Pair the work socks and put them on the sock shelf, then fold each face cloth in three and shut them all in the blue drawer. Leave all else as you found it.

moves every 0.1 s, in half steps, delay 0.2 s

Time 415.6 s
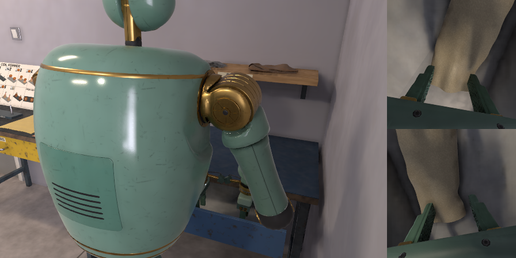C521 R550682474495600501537501593055e553616402 L509683492505600498463500407055e438609478

R500472500 L500470498
hold
L500500500
hold
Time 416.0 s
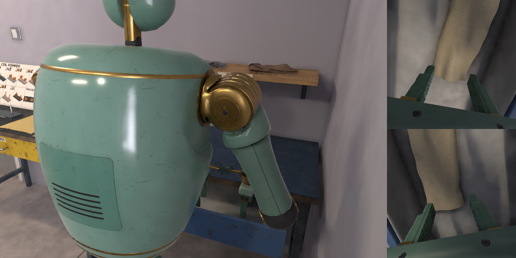C521 R550671474495600501537500593055e555615401 L509672492505600498463500407055e436610479

R498496500500500500497 L498494500500500500497
R492474501 L494472501
R487450504 L489450505
R487438508e500500514 L487438506
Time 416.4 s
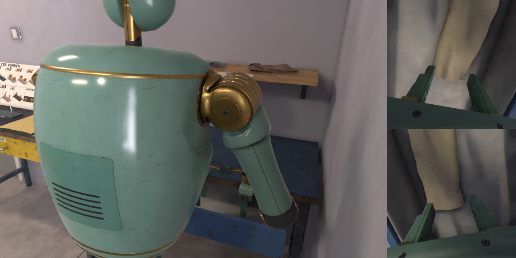C521 R550671474495600501537501593052e555615402 L509672492505600498463500407052e436610479

R487436508 L487436506
R485438506 L485436506
R482440510 L484436510
R478444527 L480442527
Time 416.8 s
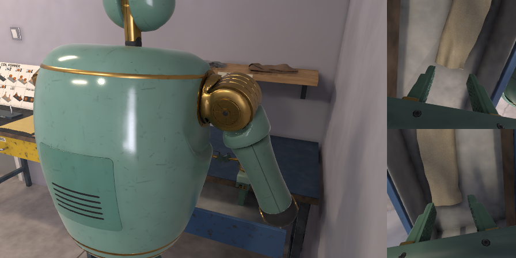C521 R547658476495600502537500593052e556615404 L507659493505600498463500407052e433610481

R475448547e517478565 L473448547
R474452557e530464575 L472448557
R473456559e532456575 L471452559
R473472561e506468570 L473468563500502500500
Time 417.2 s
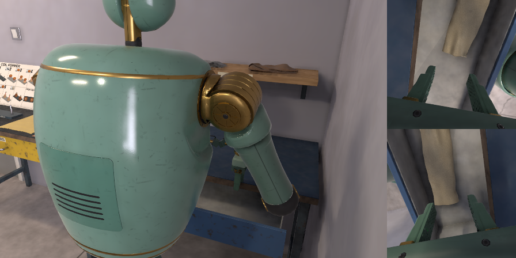C521 R543646482495600502537500593052e559611413 L502646499505600498463500407052e430607486

R472486565500502500500e476484565 L474486571500504500500
R472492567500504500500 L476496571
R471494564 L478496570500502500500
R471496562502502500500 L478496568502504500500
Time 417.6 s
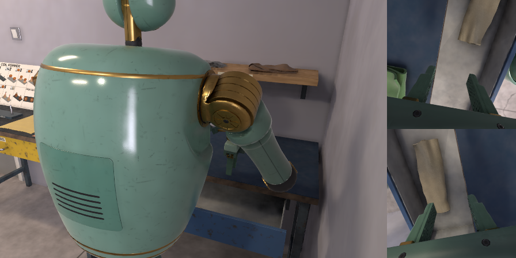C521 R537640495496600501537501593052e560604429 L496639513505600498462500408052e427603494

R473498563502502500500 L478496568
R472498565502504500500 L476496569500502500500
R472496567 L476496571500504500500
R472496567502502500500 L476496571
